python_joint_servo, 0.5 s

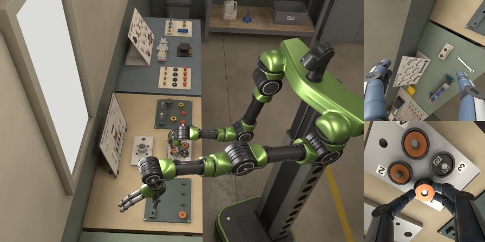R joints 13 3 98 -34 -80 -120, 496 -376 910, 0 1 -100, -29 96 1, 31, tips 0 -25 145, 12 23 147, -12 23 146. L joints -4 92 12 3 -115 4, 845 160 1351, 49 -4 -87, -87 -1 -49, 126, tips 0 75 145, 12 -74 147, -12 -74 147. Torso joints 737. Base. Camera 972 828 2561, -27 -63 -73, -93 35 4
right.servo_j([0.221, 0.054, 1.710, -0.596, -1.404, -2.097])
right.gripper.move(0.031)
right.move_thumb(0.000, -0.025, 0.145)
right.move_index(0.012, 0.023, 0.147)
right.move_middle(-0.012, 0.023, 0.146)
left.servo_j([-0.073, 1.614, 0.212, 0.051, -2.002, 0.077])
left.gripper.move(0.126)
left.move_thumb(0.000, 0.075, 0.145)
left.move_index(0.012, -0.074, 0.147)
left.move_middle(-0.012, -0.074, 0.147)
torso.move(0.737)
base.move(0.000, 0.000, 0.000)

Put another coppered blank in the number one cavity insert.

right.servo_j([0.220, 0.053, 1.698, -0.598, -1.394, -2.089])
right.gripper.move(0.016)
right.move_thumb(0.000, -0.017, 0.142)
right.move_index(0.012, 0.014, 0.144)
right.move_middle(-0.012, 0.016, 0.144)
